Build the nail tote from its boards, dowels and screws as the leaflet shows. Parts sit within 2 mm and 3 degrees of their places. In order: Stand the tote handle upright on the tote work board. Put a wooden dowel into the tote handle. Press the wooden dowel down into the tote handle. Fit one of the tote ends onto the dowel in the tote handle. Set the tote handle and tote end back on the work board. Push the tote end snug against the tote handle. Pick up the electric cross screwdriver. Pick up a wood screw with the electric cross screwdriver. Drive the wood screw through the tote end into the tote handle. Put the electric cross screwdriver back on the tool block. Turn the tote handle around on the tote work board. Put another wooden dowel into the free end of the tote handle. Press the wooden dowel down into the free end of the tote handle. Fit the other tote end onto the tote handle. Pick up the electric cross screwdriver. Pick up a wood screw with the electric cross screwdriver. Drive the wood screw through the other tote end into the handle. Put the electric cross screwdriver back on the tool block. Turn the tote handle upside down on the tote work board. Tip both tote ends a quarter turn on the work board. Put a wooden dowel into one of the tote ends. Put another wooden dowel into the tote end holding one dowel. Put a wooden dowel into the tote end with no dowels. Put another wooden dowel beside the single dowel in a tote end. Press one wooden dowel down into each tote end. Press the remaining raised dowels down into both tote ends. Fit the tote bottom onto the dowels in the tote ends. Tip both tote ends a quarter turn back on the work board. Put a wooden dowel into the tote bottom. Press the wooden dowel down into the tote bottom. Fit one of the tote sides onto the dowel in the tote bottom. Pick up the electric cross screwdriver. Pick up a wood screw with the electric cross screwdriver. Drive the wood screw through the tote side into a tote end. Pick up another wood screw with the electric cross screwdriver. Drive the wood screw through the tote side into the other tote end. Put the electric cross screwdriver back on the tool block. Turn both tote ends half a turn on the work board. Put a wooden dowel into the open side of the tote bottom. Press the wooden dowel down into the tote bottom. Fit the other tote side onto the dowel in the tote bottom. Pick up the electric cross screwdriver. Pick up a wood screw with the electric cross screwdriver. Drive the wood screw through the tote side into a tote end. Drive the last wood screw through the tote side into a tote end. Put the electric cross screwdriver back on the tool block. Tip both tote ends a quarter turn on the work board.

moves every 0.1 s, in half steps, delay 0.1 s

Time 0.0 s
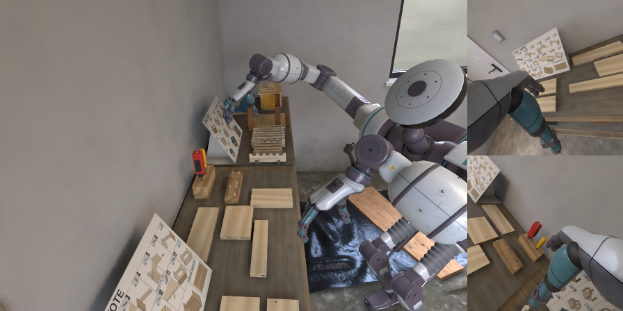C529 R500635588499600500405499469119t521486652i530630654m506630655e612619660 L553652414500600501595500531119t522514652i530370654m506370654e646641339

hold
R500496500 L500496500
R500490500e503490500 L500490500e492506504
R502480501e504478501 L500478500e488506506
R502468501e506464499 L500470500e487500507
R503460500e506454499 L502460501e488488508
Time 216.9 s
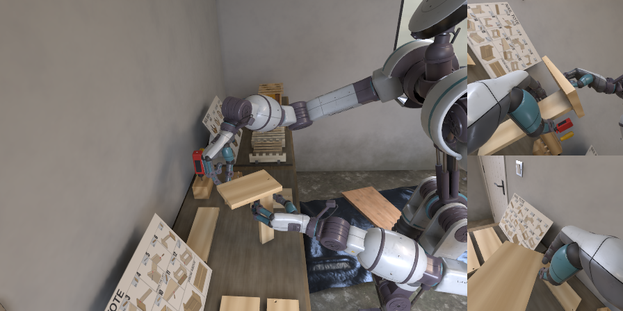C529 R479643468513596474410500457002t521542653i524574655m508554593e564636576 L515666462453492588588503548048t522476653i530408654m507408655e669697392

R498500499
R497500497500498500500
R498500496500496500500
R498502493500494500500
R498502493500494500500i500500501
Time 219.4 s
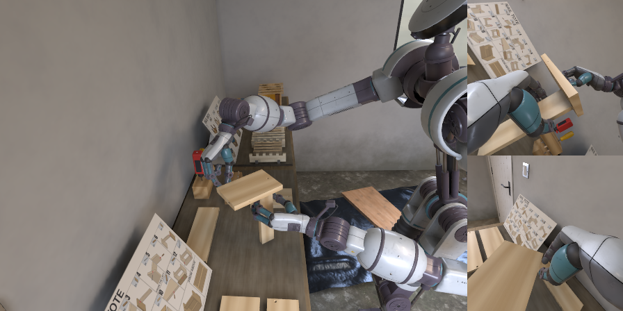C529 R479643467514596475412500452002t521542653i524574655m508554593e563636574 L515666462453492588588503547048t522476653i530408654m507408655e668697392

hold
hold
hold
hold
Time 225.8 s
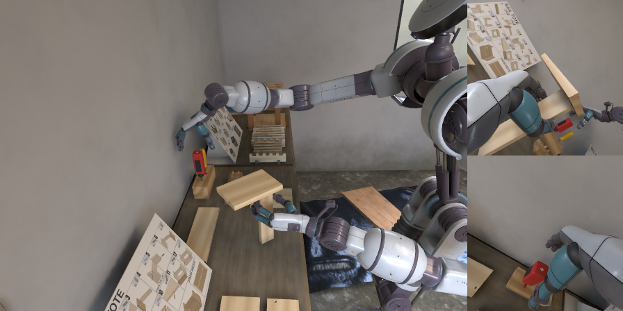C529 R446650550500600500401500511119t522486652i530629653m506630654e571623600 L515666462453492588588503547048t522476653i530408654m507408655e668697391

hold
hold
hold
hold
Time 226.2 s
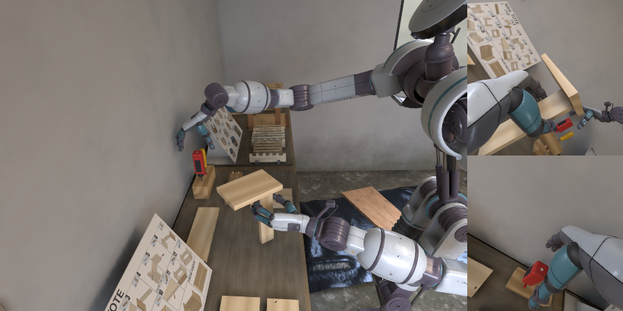C529 R446650550500600500401500511119t522486652i530629653m506630654e571623600 L515666462453492588588503547048t522476653i530408654m507408655e668697391

hold
hold
hold
hold
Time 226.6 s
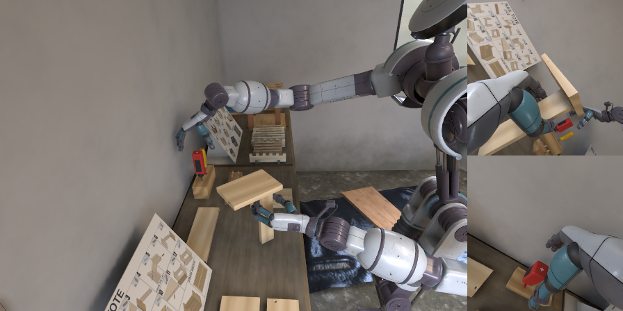C529 R446650550500600500401500511119t522486652i530629653m506630654e571623600 L515666462453492588588503547048t522476653i530408654m507408655e668697391

hold
hold
hold
hold
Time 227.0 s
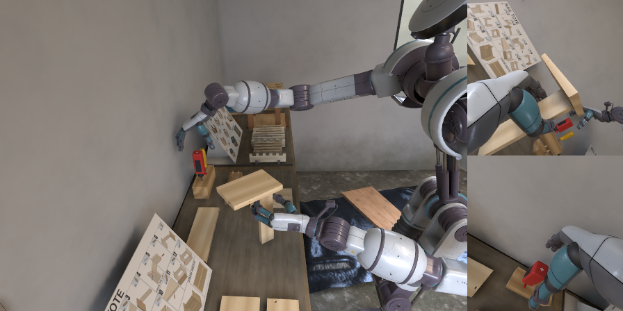C529 R446650550500600500401500511119t522486652i530629653m506630654e571623600 L515666462453492588588503547048t522476653i530408654m507408655e668697391

hold
hold
hold
hold
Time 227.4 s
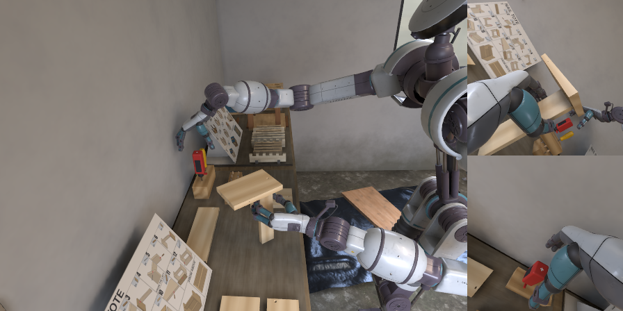C529 R446650550500600500401500511119t522486652i530629653m506630654e571623600 L515666463453492588588503547048t522476653i530408654m507408655e668697391

hold
hold
hold
hold
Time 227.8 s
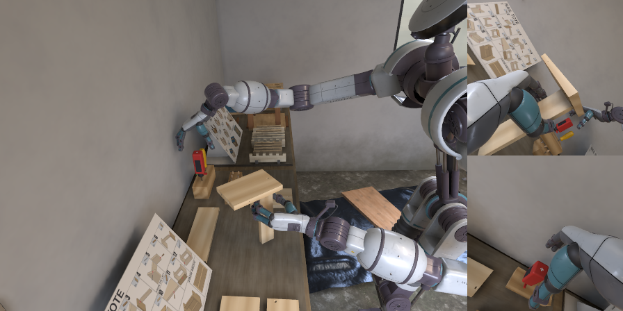C529 R446650550500600500401500511119t522486652i530629653m506630654e571623600 L515666463453492588588503547048t522476653i530408654m507408655e668697391

hold
hold
hold
hold
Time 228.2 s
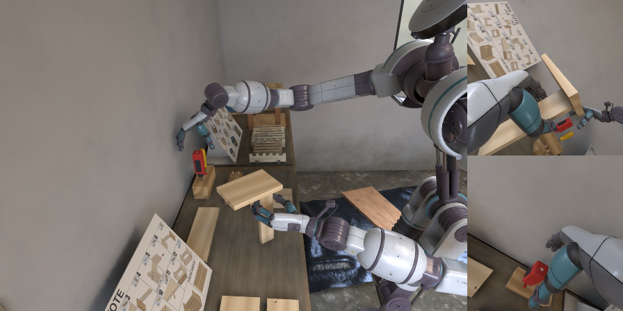C529 R446650550500600500401500511119t522486652i530629653m506630654e571623600 L515666463453492588588503547048t522476653i530408654m507408655e668697391

hold
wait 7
R498508499t500506501i500496501m500499500
R497516500500502500500t500509501i500491501m500495500
R496530502t500512501i500488501m500492500
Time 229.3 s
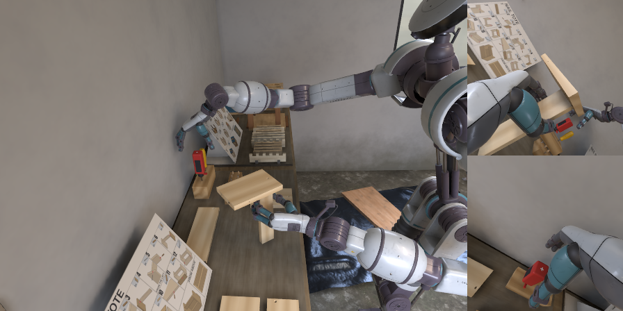C529 R446651550500600500401500511119t522489653i530627654m506630654e572624600 L515666463453492588588503547048t522476653i530408654m507408655e668697391

R497542503t499511500i500488500m500490500
R499556502t499511500i500490500m500489500
R497562500t500506500i500495500m500489500
R497568500t500506500i500495500m500489500
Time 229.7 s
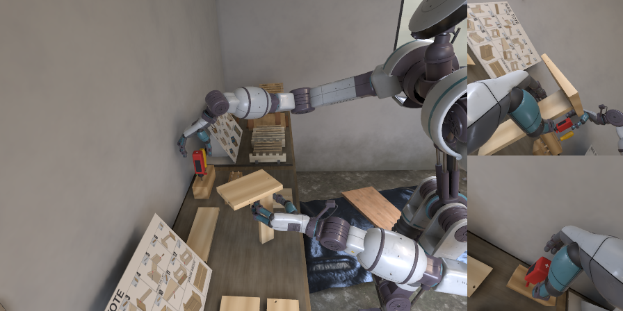C529 R446660551500600500401500512091t521503653i530612654m506618654e573627599 L515666463453492588588503547048t522476653i530408654m507408655e668697391

R498568499t500513500i500492500m500498500
R500564500t500502500i500498500m500499500e510522498
R500556500m500498500e508518499
R499542502i500502500
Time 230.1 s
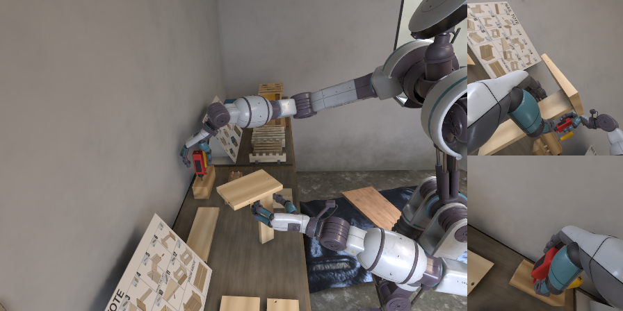C529 R446673551500600500401500512078t521511653i530607655m506612654e575633598 L515666463453492588588503547048t522476653i530408654m507408655e668697391

R500534500t500498500
R498522499
R498514499
hold
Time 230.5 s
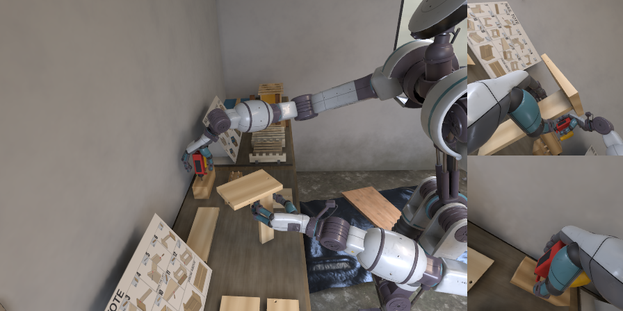C529 R445678551500600500401500512080t521508653i530608654m506609654e576635598 L515666463453492588588503547048t522476653i530408654m507408655e668697391

hold
Rt500502500i500498500m500498500 Lt499460488m500515495
Rt500505500i500495500m500495500
Rt500505500i500495500m500495500
Rt500505500i500495500m500495500
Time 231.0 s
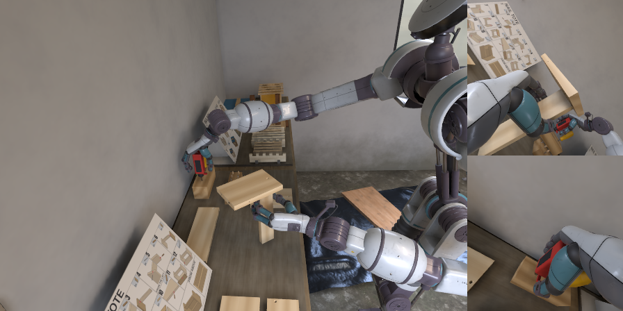C529 R445679551500600500401500512075t521510653i530605654m506606654e576635597 L515666463453492588588503547048t522476653i530408654m507408655e668697391

Rt500505500i500495500m500495500
Ri500495500m500495500
Rt500504500i500495500m500495500
Rt500504500i500495500m500495500
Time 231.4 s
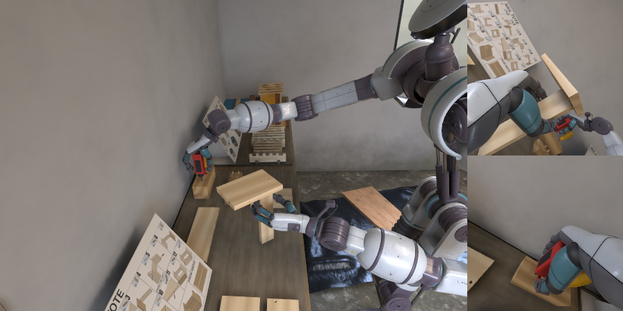C529 R445679551500600500401500512064t522516653i530599654m506600654e576635597 L515666463453492588588503547048t522476653i530408654m507408655e668697391

Rt500504500i500495500m500495500
Rt500504500i500495500m500495500
Rt500504500i500495500m500495500
Rt500504500i500495500m500495500
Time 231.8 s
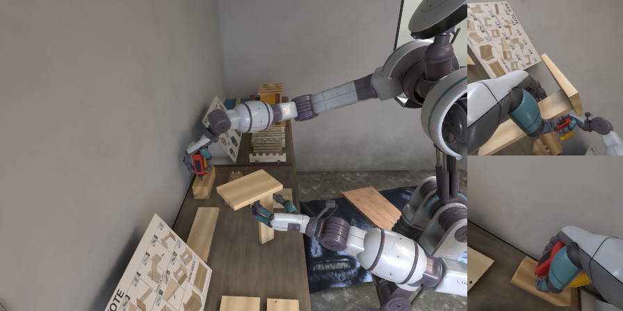C529 R445679551500600500401500512053t522520653i530593655m506594654e576635597 L515666463453492588588503547048t522476653i530408654m507408655e668697391

Rt500504500i500495500m500495500
Rt500504500i500495500m500495500
Rt500504500i500495500m500495500
Rt500504500i500495500m500495500
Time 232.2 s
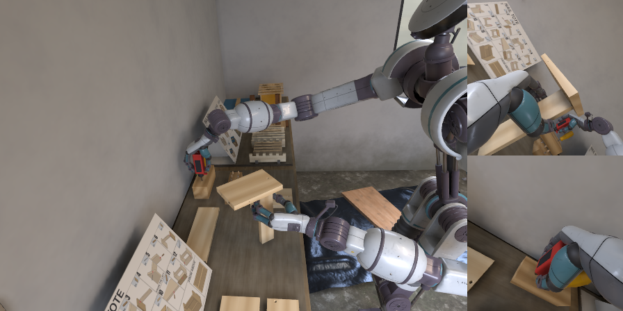C529 R445679551500600500401500512043t522524653i530588655m506588655e576635597 L515666463453492588588503547048t522476653i530408654m507408655e668697391

R500502500t500499500i500499500m500499500
Rt501514497i500491497m500495498
Rt502529492i500481494m500491496
Rt504540487i500474491m500486495
hold
Rt504538487i499473491m501485495
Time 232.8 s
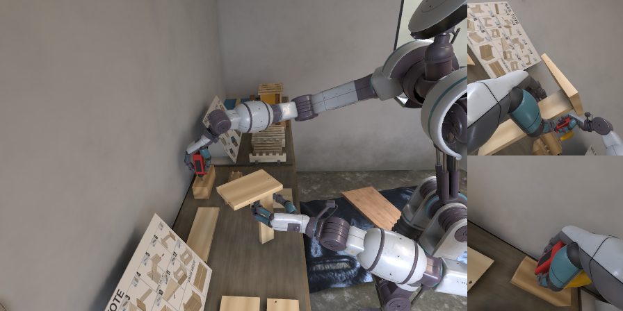C529 R445679551500600500401500512036t522529652i530585654m506586654e576636598 L515666463453492588588503547048t522476653i530408654m507408654e668697391

hold
hold
R498490499
R500478500
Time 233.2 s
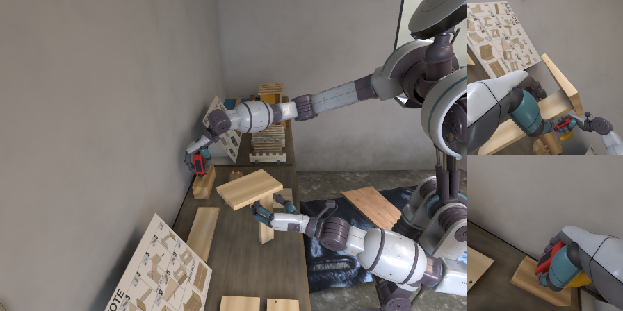C529 R445679551500600500401500512035t522530653i529585654m506586654e576635598 L515666463453492588588503547048t522476653i530408654m507408654e668697391

R498450499
R500428500
R502414504
R504422511e495464516
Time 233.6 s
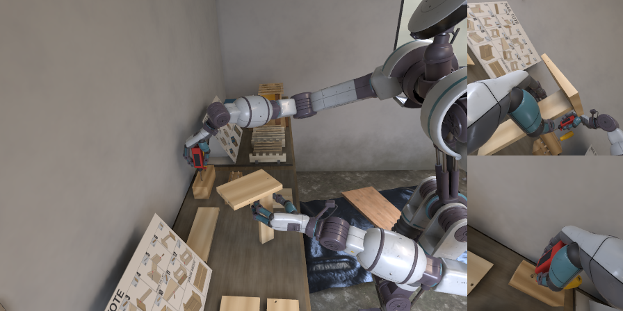C529 R446669551499600500401500512035t522529653i529585654m506586654e575633598 L515666463453492588588503547048t522476653i530408654m507408654e668697391

R506446518
R508476522
R507496516
hold
